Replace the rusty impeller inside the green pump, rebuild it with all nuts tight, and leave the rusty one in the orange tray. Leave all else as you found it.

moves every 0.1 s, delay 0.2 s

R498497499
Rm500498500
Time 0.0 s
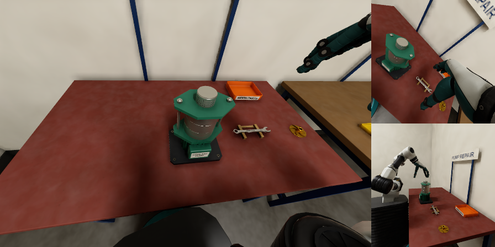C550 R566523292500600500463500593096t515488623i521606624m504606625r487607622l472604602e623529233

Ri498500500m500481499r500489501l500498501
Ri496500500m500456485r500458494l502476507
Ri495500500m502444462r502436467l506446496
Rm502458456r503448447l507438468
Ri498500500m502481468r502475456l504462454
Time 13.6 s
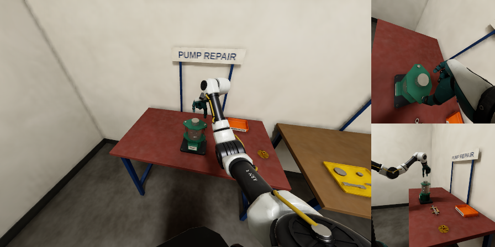C538 R521606403499600500439500580045t515504623i515585621m506543574r490540566l478539560e541597315

R508510498500520500500t500511490i501490496
R508510497500520500500t500511496i501489499
R508510497500521500500t502511499i501495500
R507510498500520499500t502509500i501495500
R508510498500520499500t500498500i500497499
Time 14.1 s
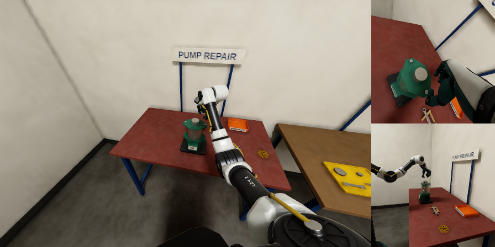C538 R525611403499600500470500595019t516522606i517568608m506543574r490540566l478539560e539603311

R508510498500519499500t500505497i502489495m500500498r500500497l501501498
R507510498501517500500t500499500i500499500m500500501r500500499l501500500
R507510498500514500500t501502500m500500501r500500501
R507508498500512500500t500501500i499500501r500500501l500500501
R506506498500509499500t501510496i502490495m500500498r500500498l500501498
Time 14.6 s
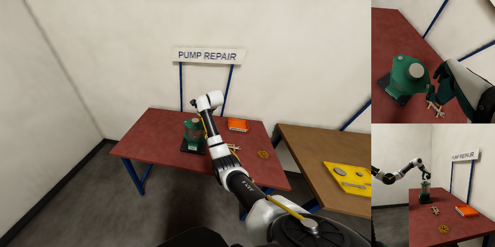C538 R529617402500600500501500600009t517528605i518562606m506543573r490540565l479539559e537607308

R504505498500507499500t500503499i500498499m500501500r500500499l500500499
R502502498t500499502i499504502r500500501l500500501
R500500498m500500501l500500501
Rr500500501l500500501
hold
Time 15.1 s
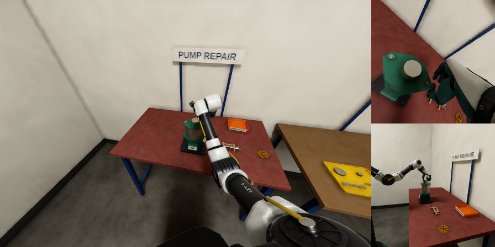C538 R532620402500600500513500599007t518531605i518562607m506544574r490540566l479539559e537609307

Rt500499500
R499501499
R498508499
R497513499
R497515498
R499510498501500500500
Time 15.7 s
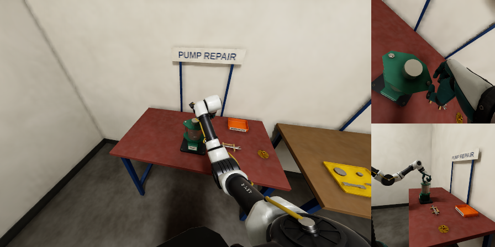C538 R531624402500600499513501599010t518529607i518564608m506543574r490540566l479539560e536610306

R500505498
hold
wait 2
R499499499
R499502499
R499504498
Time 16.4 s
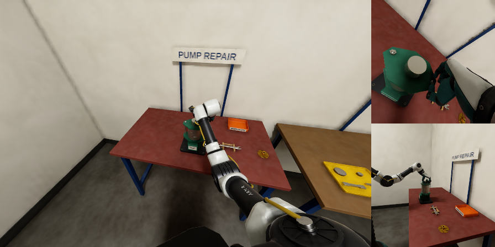C538 R531627402500600500513500599010t518529607i518565608m506543574r490540566l479539560e536611305

R500505498
R500504498
R500505499
R499498499
hold
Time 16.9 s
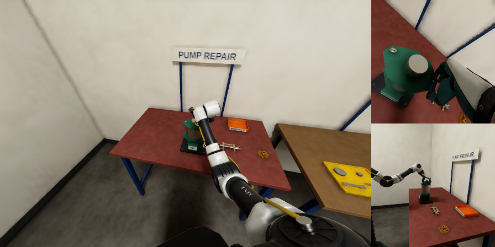C538 R531629402500600501513499599010t518529606i518564607m506543574r490540566l479539560e537612305

hold
hold
hold
hold
R500497498
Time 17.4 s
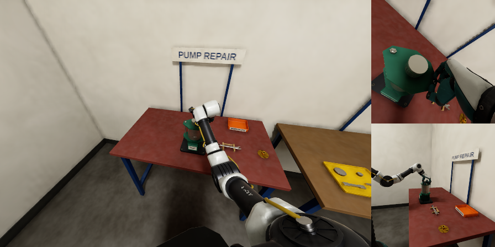C538 R531629402500600500513500599010t518529606i518564608m506543574r490540566l479539560e536611305

R500497497
R504497491
R506497486
R502497490
R492498497
R484499500
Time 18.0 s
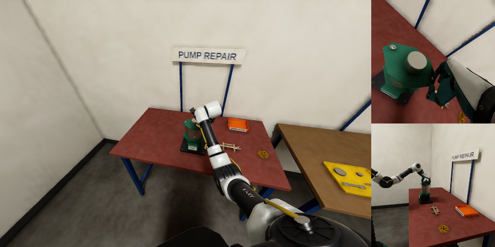C538 R533628399500600500513500599011t518529606i517567609m506543574r490540566l479539560e539614302

R481499500i501496499
R488499509i501495498
R498498518i501495498
R508497515
R513498504i500501500
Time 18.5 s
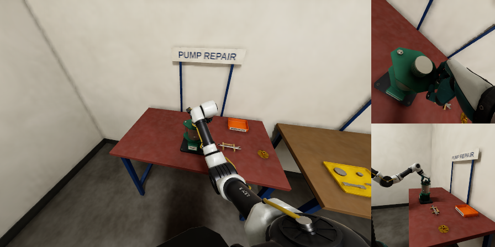C538 R528628403500600500513500599010t518529607i518564607m506543574r490540566l479539560e534611306

R515498498
R516498496
R511498488t496503499
R502499480t495503498
R491499483t498502499
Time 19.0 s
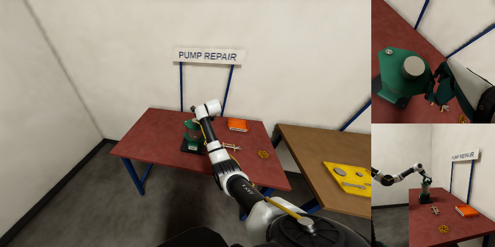C538 R534628404500600500513500599011t518528607i518565607m506543574r490540566l479539560e539611306

R486497493t500500499
R482497499t501500500
R481498500
R488499509i501496499
R499498518i500495499
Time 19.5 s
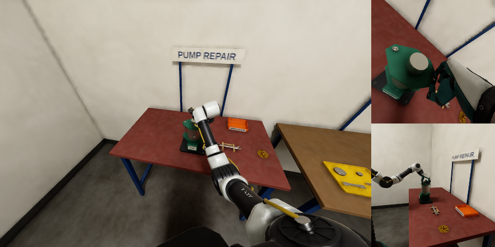C538 R528628400500600500513500599011t517530606i517568608m506543574r490540566l479539560e535613303

R509497515i500499500
R513498504
R514499497
R516498496
R512498488
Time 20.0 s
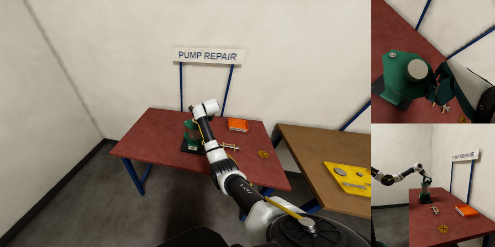C538 R531628405500600500513500599011t521528607i518564608m506543574r490540566l479539560e536610306

R504499480t494503498
R492500483
R486498493t499500500
R482497499t501500500
R480498500
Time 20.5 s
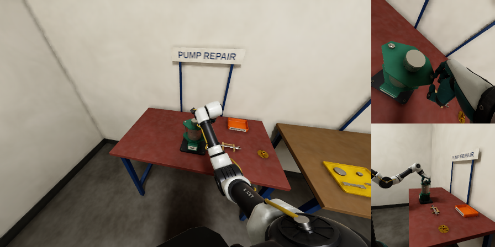C538 R532628400500600500514500599010t516530606i517566608m506543574r490540566l479539560e537613303

R487499509
R498498518i500496499
R509497515i500499500
R514498503
R515499497
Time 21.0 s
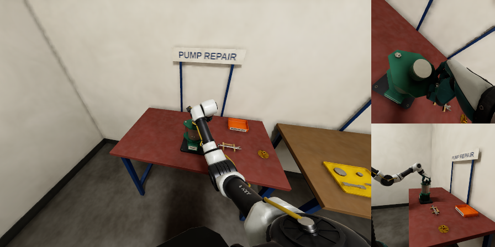C538 R529628405500600500513500599009t517530606i518564608m506543574r490540566l479539560e535609307

R516499496t498500501
R512499487t495499501
R506499478
R497500482t493501499
R488498493t499500500
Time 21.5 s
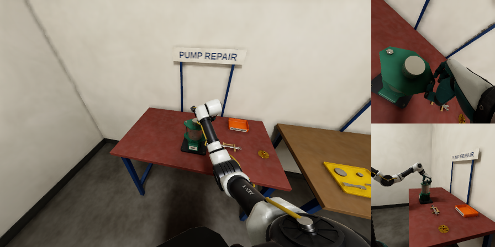C538 R534628401500600500513500599010t518529607i518564608m506543574r490540566l479539560e540612304

R482498499
R479498501t501500500
R486499509
R497498518i501496498
R509497514i500499499
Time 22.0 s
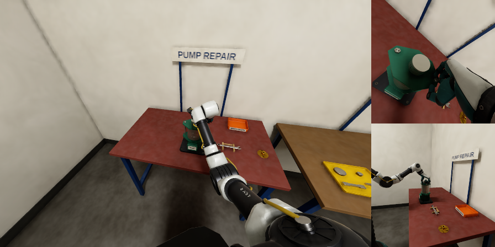C538 R527628401500600500513500599010t517529607i518565608m506543574r490540566l479539560e534612304

R514498503
R515499497
R516499496
R512499487t495500500
R506500478t493502499
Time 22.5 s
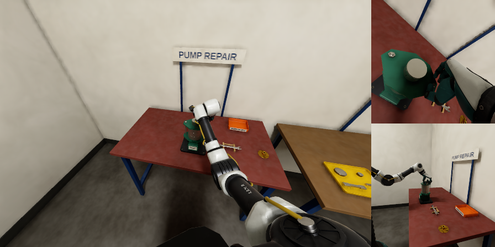C538 R532628405500600500513500599012t523527607i518564607m506543574r490540566l479539560e538610306

R494500483t495502499
R486498494t499501500
R481497500t501500500
R479498501
R487498509
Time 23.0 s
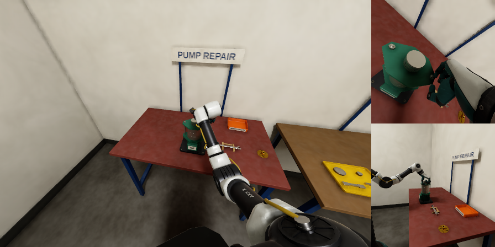C538 R530628400500600500514500599011t516529606i517567608m506543574r490540566l479539560e536613303

R498498517i500496499
R509497514i500499500
R513498504
R515498498
R516498496
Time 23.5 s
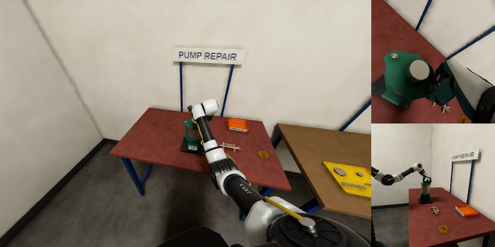C538 R530628405500600500513500599011t519528606i518564608m506543574r490540566l479539560e535609306

R511498487t496502499
R503499479t494503498
R492500483
R486498494t500501500
R482497500t501500501
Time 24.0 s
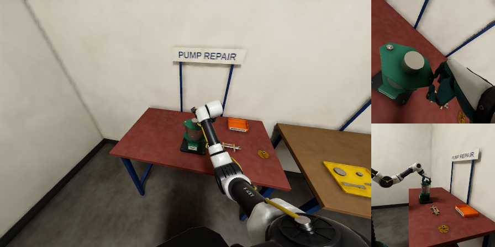C538 R533628399500600500513500599010t517530606i517565608m506543574r490540566l479539560e539613303

R481498499
R492499502i501496499
R506498506i501496499
R511497507i500499500
hold
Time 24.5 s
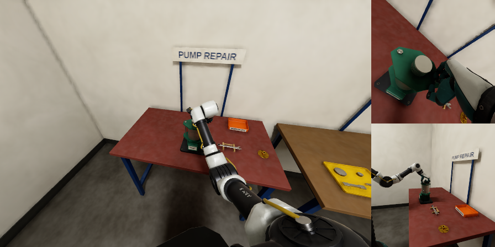C538 R530628401500600500513500599009t518529607i518564608m506543574r490540566l479539560e536612304

R501499499
hold
hold
R503497492
R507497487
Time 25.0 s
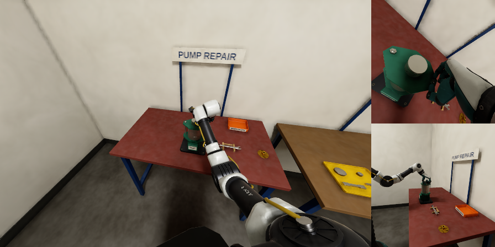C538 R531628402500600500513500599009t518530607i518564608m506543574r490540566l479539560e536611305

R503497490
R493498497
R484498499
R480499500
R487499509i501496498
